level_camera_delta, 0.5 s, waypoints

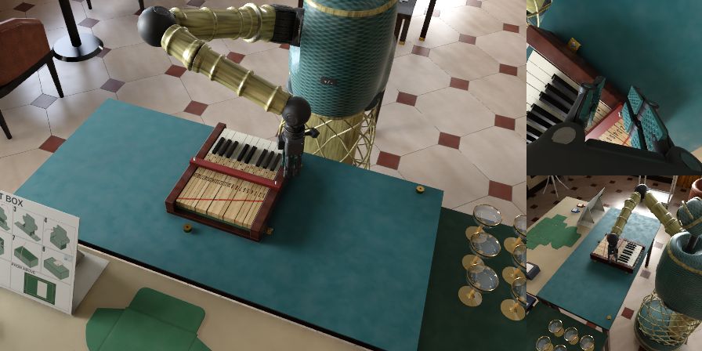R 113 1128 1093, -1 100 -1, 10 0 -100, 42. Base. Camera 2050, 2 73 68, 100 -2 0

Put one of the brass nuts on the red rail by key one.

R646501504501435500500 B500500500
